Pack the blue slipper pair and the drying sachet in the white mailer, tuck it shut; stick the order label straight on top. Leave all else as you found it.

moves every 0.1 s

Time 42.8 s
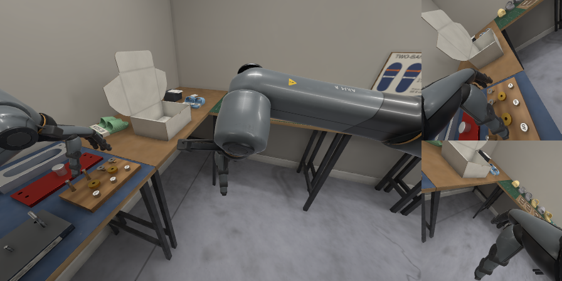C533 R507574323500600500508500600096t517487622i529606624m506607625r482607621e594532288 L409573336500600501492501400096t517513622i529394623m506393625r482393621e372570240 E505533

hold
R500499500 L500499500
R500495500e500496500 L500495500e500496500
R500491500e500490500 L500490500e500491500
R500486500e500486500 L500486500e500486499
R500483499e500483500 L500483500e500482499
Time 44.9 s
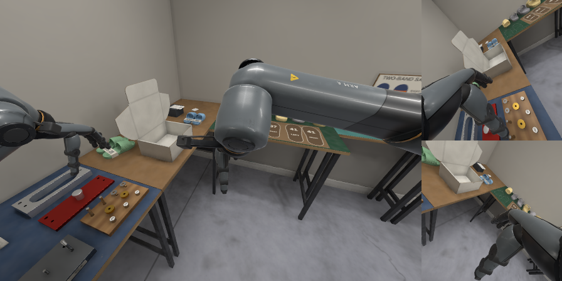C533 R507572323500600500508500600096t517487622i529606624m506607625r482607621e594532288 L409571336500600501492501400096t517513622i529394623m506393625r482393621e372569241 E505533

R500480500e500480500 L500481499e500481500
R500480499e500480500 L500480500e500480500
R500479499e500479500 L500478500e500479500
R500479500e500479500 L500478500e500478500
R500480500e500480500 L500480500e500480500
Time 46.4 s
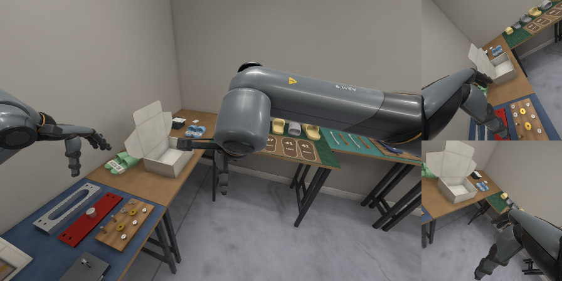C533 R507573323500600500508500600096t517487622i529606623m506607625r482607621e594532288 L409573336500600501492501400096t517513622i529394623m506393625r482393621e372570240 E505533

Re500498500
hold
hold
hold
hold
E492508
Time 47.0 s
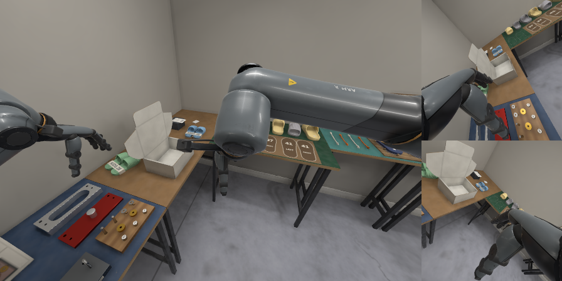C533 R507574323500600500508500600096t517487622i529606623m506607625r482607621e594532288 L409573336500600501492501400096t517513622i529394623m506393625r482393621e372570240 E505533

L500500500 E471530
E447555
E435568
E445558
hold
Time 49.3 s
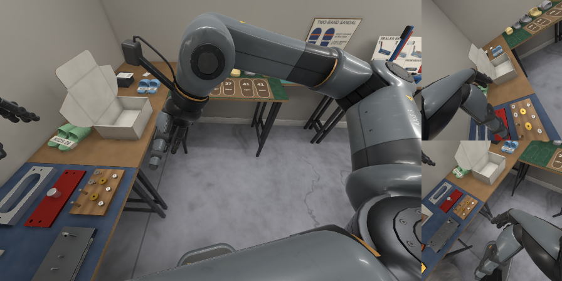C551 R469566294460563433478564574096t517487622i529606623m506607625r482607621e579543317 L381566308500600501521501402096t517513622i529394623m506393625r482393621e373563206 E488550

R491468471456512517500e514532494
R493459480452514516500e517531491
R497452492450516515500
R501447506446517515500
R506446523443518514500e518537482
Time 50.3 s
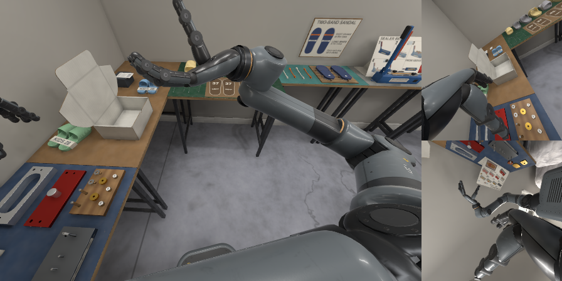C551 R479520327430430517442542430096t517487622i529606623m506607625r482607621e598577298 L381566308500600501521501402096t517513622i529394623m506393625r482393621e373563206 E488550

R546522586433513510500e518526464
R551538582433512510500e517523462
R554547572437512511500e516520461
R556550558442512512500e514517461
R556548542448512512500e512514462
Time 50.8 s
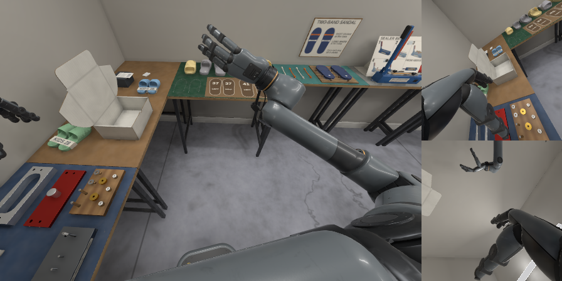C551 R508543367450485586430449450096t517487622i529606623m506607625r482607621e607586279 L381566308500600501521501402096t517513622i529394623m506393625r482393621e373563206 E488550

R556546529452512510500e511511462
R556547518455512507500e511507462
R556547508457512504500
R551545496460510501500e510499465
R548540489463510500500e507498469
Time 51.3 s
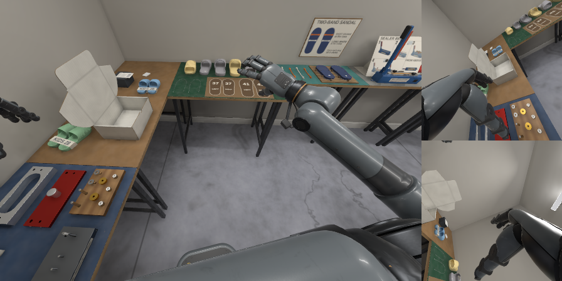C551 R537570373467551579432429517096t517487622i529606623m506607625r482607621e615587260 L381566308500600501521501402096t517513622i529394623m506393625r482393621e373563206 E488550

R542535482466509500500e507495472
R537531478468508499500e508491475
R532527474471507499500e507489478
R528522473474506498500e507487480
R525517474477506498500e506487483
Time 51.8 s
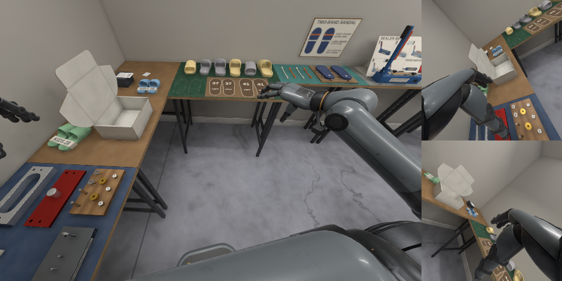C551 R555586359476586545437450559096t517487622i529606623m506607625r482607621e619582246 L381566308500600501521501402096t517513622i529394623m506393625r482393621e373563206 E488550

R523513477480506497500e505488487
R520510480483505497500
R517506483486504497500
R513504487490504497500
R510503491493503497500
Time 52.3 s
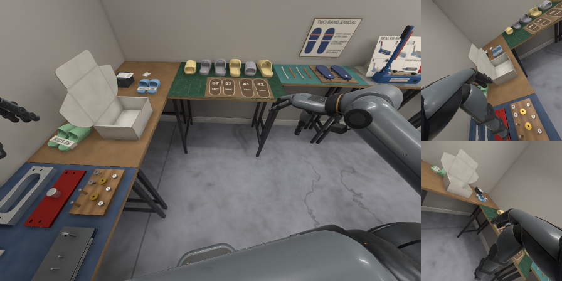C551 R565591348483596524441471575096t517487622i529606623m506607625r482607621e620577240 L381566308500600501521501402096t517513622i529394623m506393625r482393621e373563206 E488550

R506502494495502498500
R503500497497501499500
R501500499
hold
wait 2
B501500499
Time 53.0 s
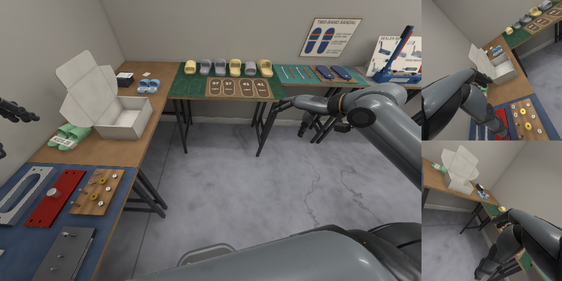C551 R566591347484597520441474577096t517487622i529606623m506607625r482607621e621576240 L381566308500600501521501402096t517513622i529394623m506393625r482393621e373563206 E488550

B506500494
B512500487
B518500479
B524499473
R501501502 L501501503 B531499467
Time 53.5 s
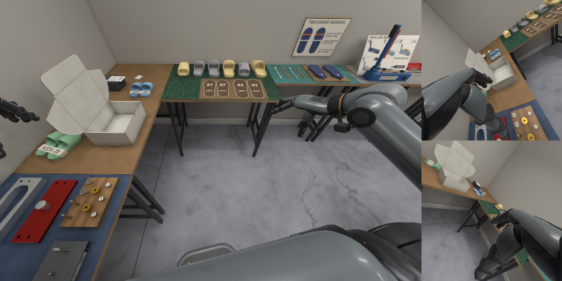C550 R566591347484597521441474577096t517487622i529606623m506607625r482607621e621576240 L381566308500600501521501402096t517513622i529394623m506393625r482393621e373563210 E488550

B537499462
B542498457
L500500502 B546498450
B551497445
L501500502 B556497442
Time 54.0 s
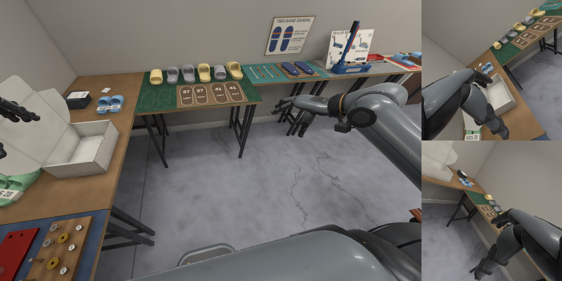C550 R567591347484597521441474577096t517487622i529606623m506607625r482607621e621576240 L382566308500600501521501402096t517513622i529394623m506393625r482393621e373563206 E488550

B560496437
R501501501 B563496434
L501500502 B566496431
B569495429
B571495426
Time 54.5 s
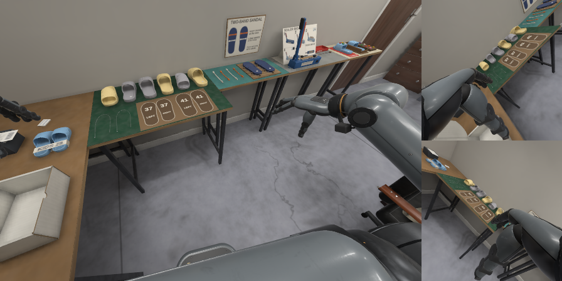C551 R567591347484597521441474577096t517487622i529606623m506607625r482607621e621576240 L382566309500600501521501402096t517513622i529394623m506393625r482393621e373563206 E488550

B573495424
R502501501 B574495423
B573494422
B573494423
B573494425
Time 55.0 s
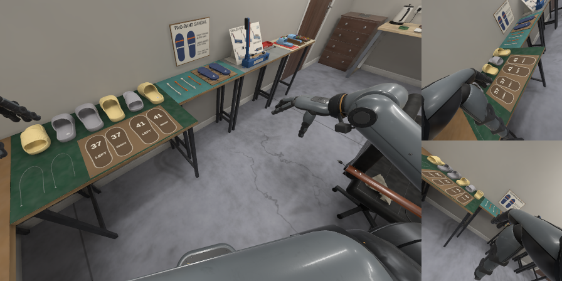C551 R567591347484597520441474577096t517487622i529606623m506607625r482607621e621576239 L382566309500600500521500402096t517513622i529394623m506393625r482393621e373562206 E488550

B572495427
B569495428
B568495430
B564495432
B561496437
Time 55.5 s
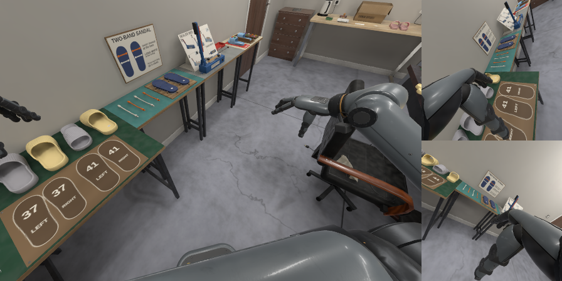C551 R567591347484597520441474577096t517487622i529606623m506607625r482607621e621576239 L382566309500600500521500402096t517513622i529394623m506393625r482393621e373562206 E488550

B558496441
B553496446
R500499499 B548497450
B543497457
L501499497 B538498463
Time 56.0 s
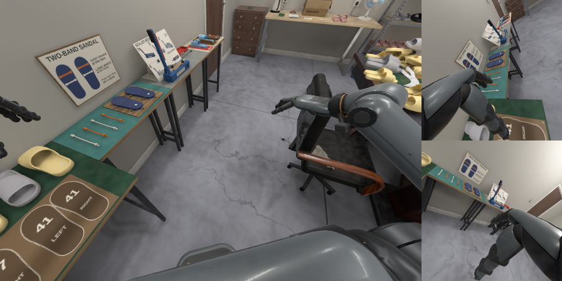C551 R567591347484597520441474577096t517487622i529606623m506607625r482607621e621576239 L382566309500600500521500402096t517513622i529394623m506393625r482393621e373562206 E488550

B533498468
R500500499 B527499476
B521499482
R499499499 L499499497 B514499489
B508499494
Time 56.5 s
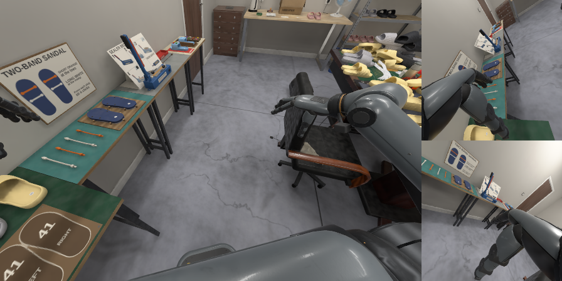C551 R566592347484597520441474577096t517487622i529606623m506607625r482607621e621576239 L382566308500600500521500402096t517513622i529394623m506393625r482393621e373563205 E488550

B502499498
B499499496
R500499498 B498499491
B497499485
B496499481
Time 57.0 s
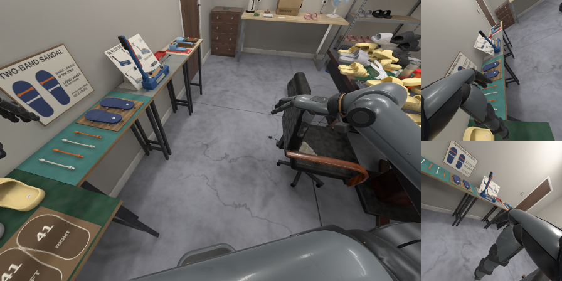C551 R566591347484597521441474577096t517487622i529606623m506607625r482607621e621576240 L381566308500600501521501402096t517513622i529394623m506393625r482393621e373563206 E488550

B496499478
R501500499 B495499474
L501500500 B494499472
B493499468
B492499464
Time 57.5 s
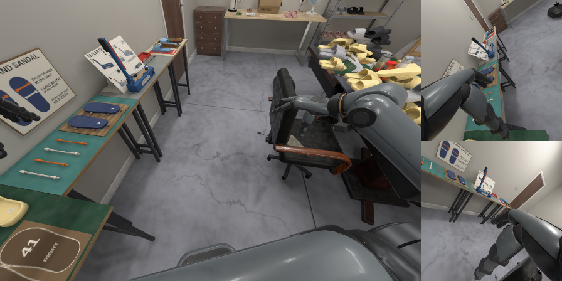C551 R566591347484597521441474577096t517487622i529606623m506607625r482607621e621576240 L382566308500600501521501402096t517513622i529394623m506393625r482393621e373563206 E488550

B491500460
B490500456
B490500451
L500499500 B489500447
R501500500 B488500444
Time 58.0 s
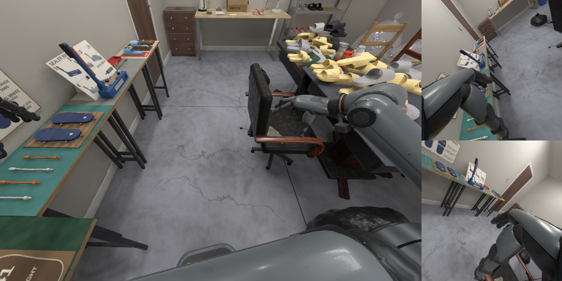C551 R566591347484597521441474577096t517487622i529606623m506607625r482607621e621576237 L382566308500600501521501402096t517513622i529394623m506393625r482393621e373563208 E488550

B487500441
B486500436
B485500432
L501500500 B484500429
B484501426
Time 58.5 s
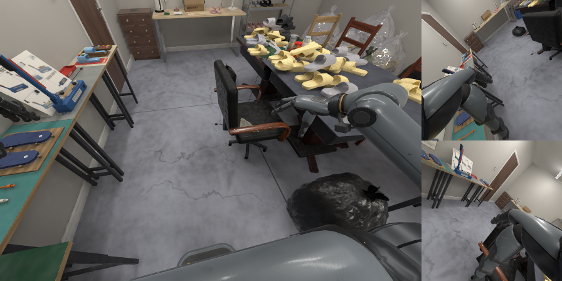C551 R567591347484597520441474577096t517487622i529606623m506607625r482607621e621576240 L382566309500600500521500402096t517513622i529394623m506393625r482393621e373563206 E488550

R500499499 B484501423
B483501421
B482501419
R500500499 B482501416
B481502413
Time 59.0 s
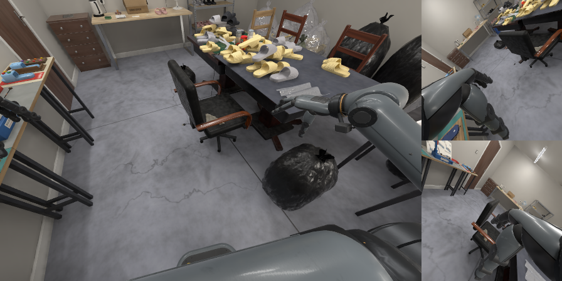C551 R567591347484597520441474577096t517487622i529606623m506607625r482607621e621576239 L382566309500600500521500402096t517513622i529394623m506393625r482393621e373562206 E488550

B481502412
B481502411
L500500500 B480502411
B479502409
R500499499 B480502407
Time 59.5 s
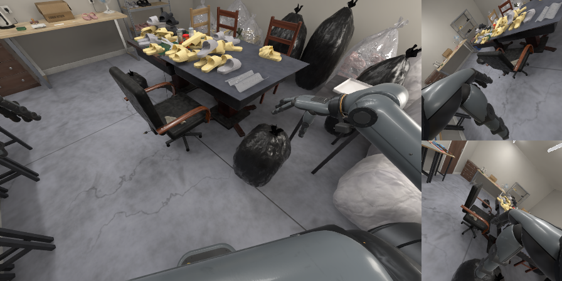C551 R567591347484597520441474577096t517487622i529606623m506607625r482607621e621576239 L382566309500600500521500402096t517513622i529394623m506393625r482393621e373562206 E488550

B480502407
B479502407
R500500500 B479502407
B479503405
R500500499500501500500 B479503405
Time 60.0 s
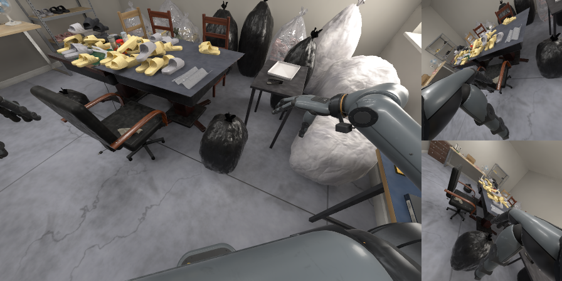C551 R567591347484597520441474577096t517487622i529606623m506607625r482607621e621577239 L382566309500600500521500402096t517513622i529394623m506393625r482393621e373562206 E488550

B479503406
B479503409
B479503409
B479503410
B479503411
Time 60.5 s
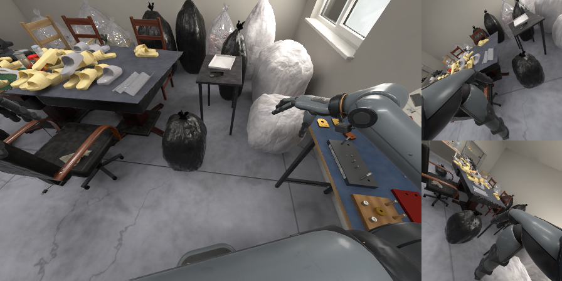C551 R567591347484597520442474577096t517487622i529606623m506607625r482607621e621577239 L382566309500600500521500402096t517513622i529394623m506393625r482393621e373562206 E488550

B480503413
B480503415
B480503416
B481503419
B482502421
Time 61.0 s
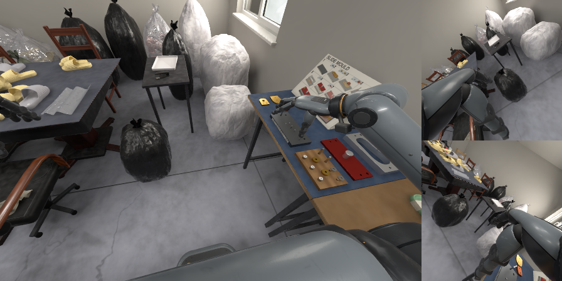C551 R567591347484597521442474577096t517487622i529606623m506607625r482607621e620577239 L382566309500600500521500402096t517513622i529394623m506393625r482393621e373562206 E488550

R499499500 B482502422
B482502423
B482502424
B483502426
B484502429
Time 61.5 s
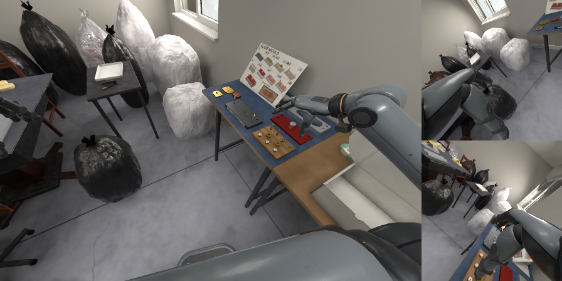C551 R567591347484597521442474577096t517487622i529606623m506607625r482607621e620577239 L382566309500600500521500402096t517513622i529394623m506393625r482393621e373562206 E488550

B484502431
L499500500 B485502433
R499500500 L499500499 B486502436
B486502440
B486502442
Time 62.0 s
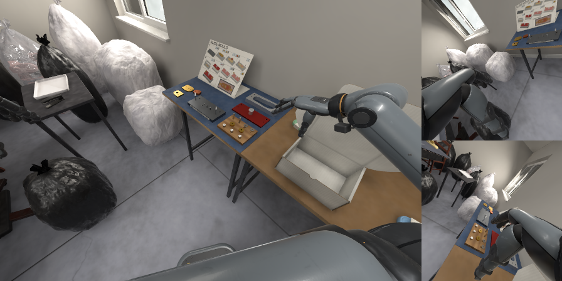C551 R567591347484597521442474577096t517487622i529606623m506607625r482607621e621576239 L382566309500600500521500402096t517513622i529394623m506393625r482393621e373563206 E488550

B488502445
B489502447
B489502451
B489502454
B490502458
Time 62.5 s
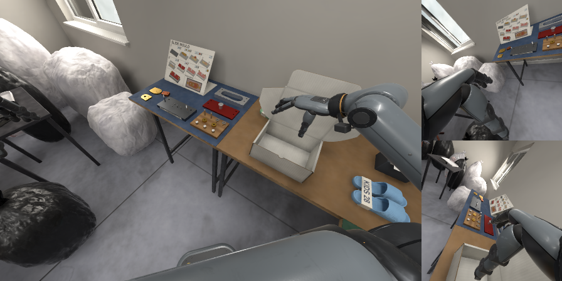C551 R567591347484597521442474577096t517487622i529606623m506607625r482607621e621576239 L382566309500600500521500402096t517513622i529394623m506393625r482393621e373563206 E488550

R500500500500499500500 B492502461
R499500500 L499500499 B493502465
B493502467
B494502470
B495502474
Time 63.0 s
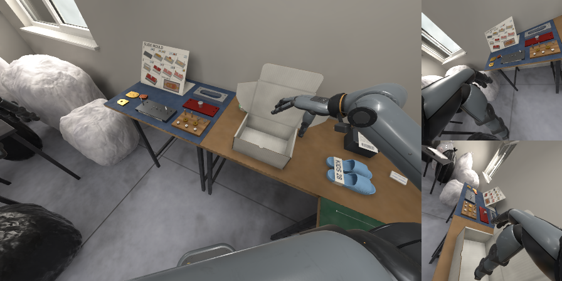C551 R566591347484597520441474577096t517487622i529606623m506607625r482607621e621576240 L382566308500600500521500402096t517513622i529394623m506393625r482393621e373563206 E488550

B495502479
B496502482
R499500501 L499500499 B497502487
B499502490
B500502493
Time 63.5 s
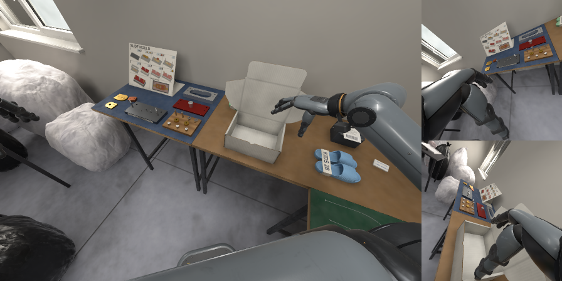C551 R566591347484597520441474577096t517487622i529606623m506607625r482607621e621576240 L381566308500600501521501402096t517513622i529394623m506393625r482393621e373563206 E488550

B501502495
B503502491
B508502483
B513501471
R501501502 L500501503 B517501458
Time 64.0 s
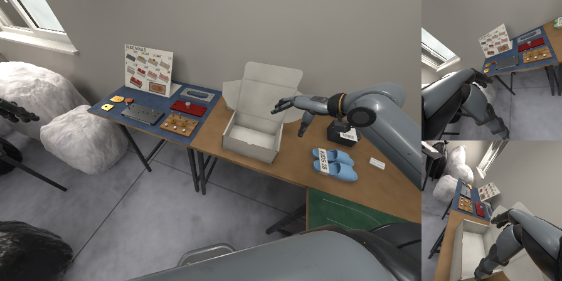C550 R566591348484597521441474577096t517487622i529606623m506607625r482607621e621576241 L381566308500600501521501402096t517513622i529394623m506393625r482393621e373563207 E488550

R501501502 L501501504 B521501448
L502500503 B525500439
R501500500 B528499428
B531498419
R502501500 B534498414
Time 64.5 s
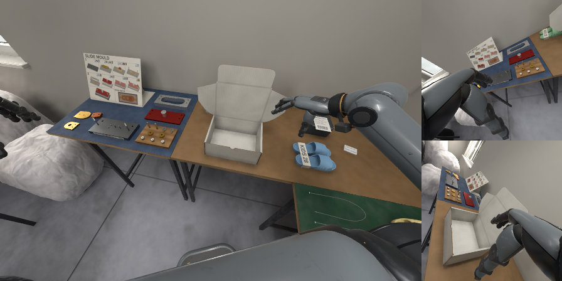C550 R567591347484597520441474577096t517487622i529606623m506607625r482607621e621576240 L382566309500600501521501402096t517513622i529394623m506393625r482393621e373563207 E488550

L501500502 B537497411
R501501501500501500500 L501500502 B538497407
B539496406
B540496405
B540495406
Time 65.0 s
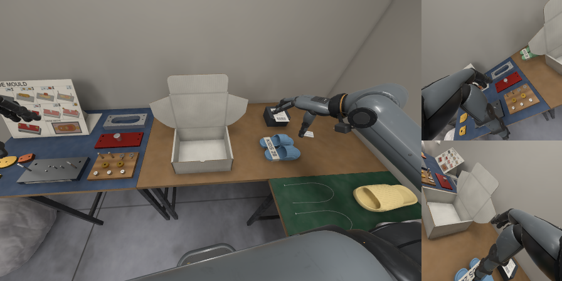C551 R567591347485597521442474577096t517487622i529606623m506607625r482607621e621577239 L382566309500600500521500402096t517513622i529394623m506393625r482393621e373562206 E488550

B540495409
B539495413
B538495418
L501499499 B536496423
B533496430
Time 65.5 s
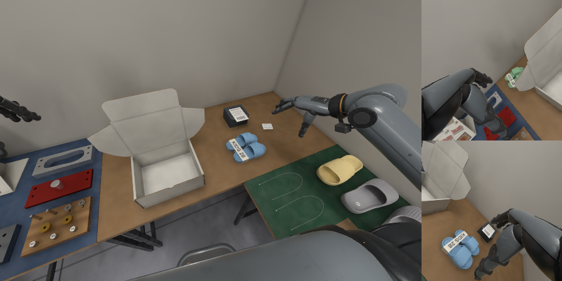C551 R567591347484597521442474577096t517487622i529606623m506607625r482607621e621577239 L382566309500600500521500402096t517513622i529394623m506393625r482393621e373562206 E488550

R500499499 B530496437
L500499498 B527497445
B523497455
R499500499500499500500 L499500498 B519497464
B515498470
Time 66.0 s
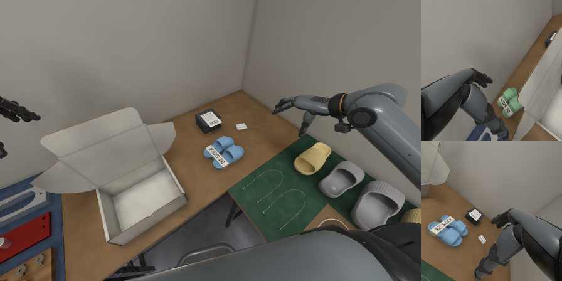C551 R567591347484597520441474577096t517487622i529606623m506607625r482607621e621577239 L382566308500600500521500402096t517513622i529394623m506393625r482393621e373563206 E488550

R500499499 B511498480
B507498488
R499499499 L499500498
hold
hold
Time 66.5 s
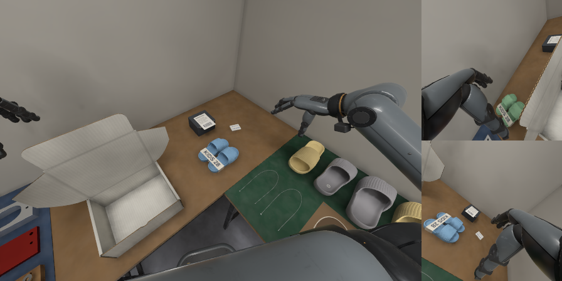C551 R566591347484597520441474577096t517487622i529606623m506607625r482607621e621576240 L381566308500600500521500402096t517513622i529394623m506393625r482393621e373563206 E488550

L500499499
hold
hold
hold
R500500500 L500500499
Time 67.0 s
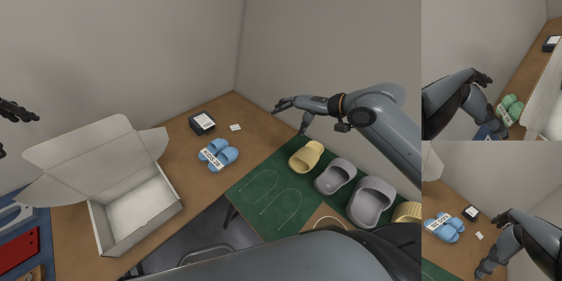C551 R566591347484597520441474577096t517487622i529606623m506607625r482607621e621576240 L381566308500600500521500402096t517513622i529394623m506393625r482393621e373563206 E488550

hold
hold
R497504501500497499500t500503501i500497501m500496500r500496500 B500500500
R493508501500493499500t500504501i500496501m500495500r500495500
R488514502500487498500t500504501i500496501m500495500r500495500
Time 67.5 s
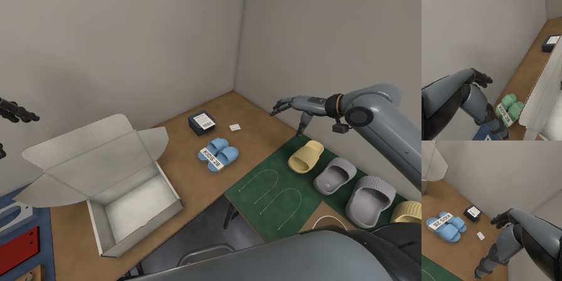C551 R565592347484597520439475575096t517488622i529604624m506605625r482604621e621576241 L381566308500600501521501402096t517513622i529394623m506393625r482393621e373563206 E488550

R483520504499483497500t500504501i500495500m500495500r500496500
R479524505499480497500t500505501i500497500m500499500
R478525505499478497500t500510502i500496501m500499500
R478525504500477496500t500501500i500500501m500499500
R478525504500477496500i500501500
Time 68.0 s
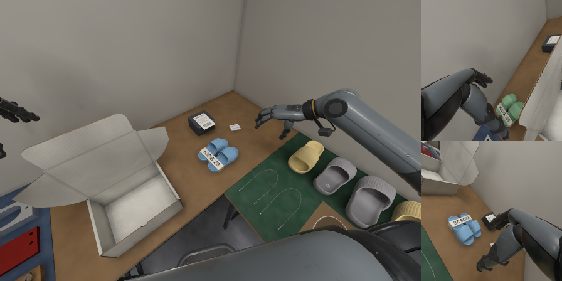C551 R554606349485598513413481545084t517498624i528598625m506600625r483600621e621574254 L381566308500600501521501402096t517513622i529394623m506393625r482393621e373563206 E488550

R477525504500478496500i500501499
R477525505499478496500
R477525505499478496500
R477526505500477497500
R478526504500477497500
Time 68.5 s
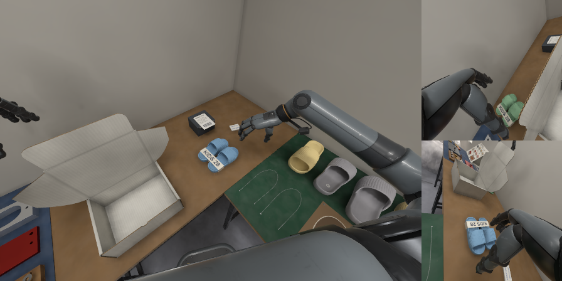C551 R541620352488599506401488504088t517494624i528599624m506599625r483600621e614578273 L381566308500600501521501402096t517513622i529394623m506393625r482393621e373563206 E488550

R477525504500478496500
R477525504500478496500
R477525505499478496500
R477526505499478496500
R478526504500478496500
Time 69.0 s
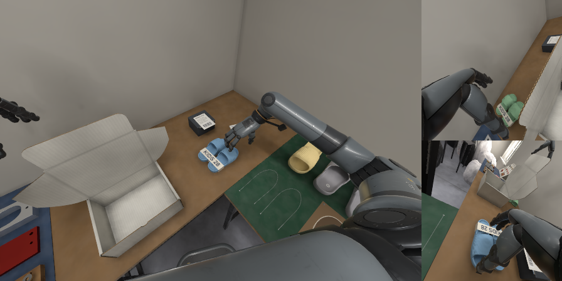C551 R529634354494600501407495463088t517494624i528599624m506599625r483600621e600586290 L381566308500600501521501402096t517513622i529394623m506393625r482393621e373563206 E488550

R480525503500479496500
R482522503500481496500
R487517502500486498500
R492511502500491499500
R496505500500496499500
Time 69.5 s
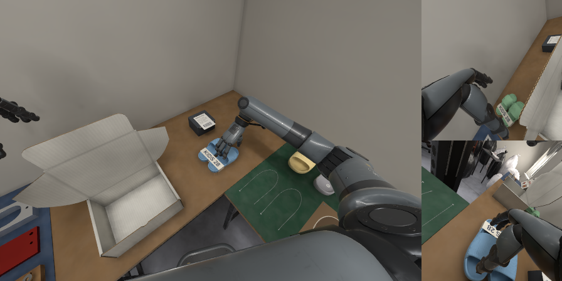C551 R521645355499600499423499437088t517494624i528599624m506599625r483600621e586589300 L381566308500600501521501402096t517513622i529394623m506393625r482393621e373563206 E488550

R499501500
hold
hold
R501506501
R502512503t500503500i500496500m500497500r500497500
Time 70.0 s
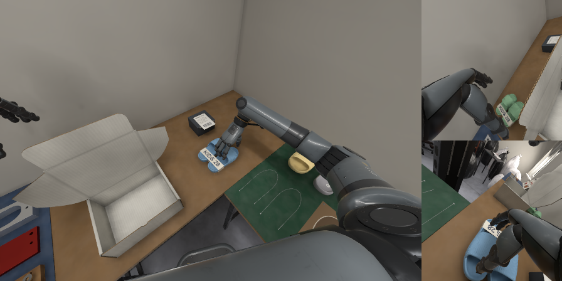C551 R521646355500600500423500436088t517494624i528599624m506599625r483600621e585589301 L381566308500600501521501402096t517513622i529394623m506393625r482393621e373563206 E488550

R502519503t500503501i500497501m500499500r500496500
R502523502t500507501i500495501m500498500
R501520501t500501500i500499500
R500513500t500504500i500497500m500498500
R500507500t500507500i500496500m500497500
